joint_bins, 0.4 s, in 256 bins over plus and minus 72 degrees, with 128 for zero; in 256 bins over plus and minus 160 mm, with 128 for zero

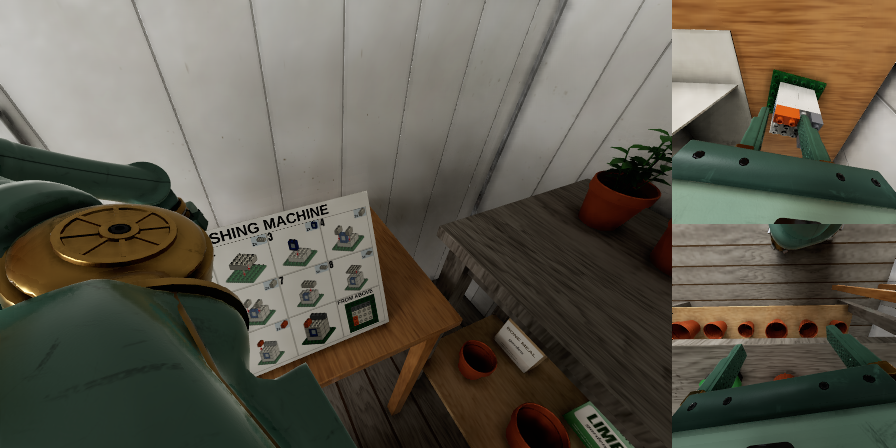R joints 109 53 -94 118 -119 110 -151, 430 -227 1017, 0 0 -100, 0 100 0, 110. L joints 78 130 -112 107 123 -49 -51, 136 602 854, 25 -10 -96, 41 91 1, 40. Torso joints 306. Base. Head 55 42. Camera 127 69 1348, 43 61 -67, 82 -57 0

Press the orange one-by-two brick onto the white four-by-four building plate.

128 128 128 128 128 128 128 255 124 132 135 131 132 123 129 93 128 128 128 128 128 128
